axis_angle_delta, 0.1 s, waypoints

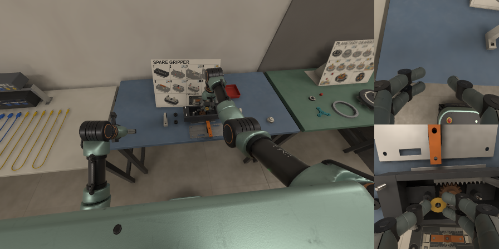R 646 -184 890, 0 0 -100, -1 100 0, 15, tips 0 -16 145, 12 15 147, -12 16 146. L 482 260 947, 48 0 -88, 0 -100 0, 31, tips 0 24 145, 12 -24 146, -12 -24 146. Base. Camera 124 -6 1530, 54 -5 -84, -10 -100 0

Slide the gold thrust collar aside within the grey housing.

right position: 0.0 -1.9 -0.6; rotation: 0.22 -0.23 0.95 0.4; gripper: 0.0; thumb: 0.0 0.4 -0.1; index: 0.0 -0.4 -0.1; middle: 0.0 -0.3 -0.1
left position: 0.0 0.0 0.0; rotation: -0.38 0.18 0.91 0.3; gripper: 3.1; thumb: 0.0 0.0 0.0; index: 0.0 0.0 0.0; middle: 0.0 0.0 0.0
base: 0.0 0.0 0.0
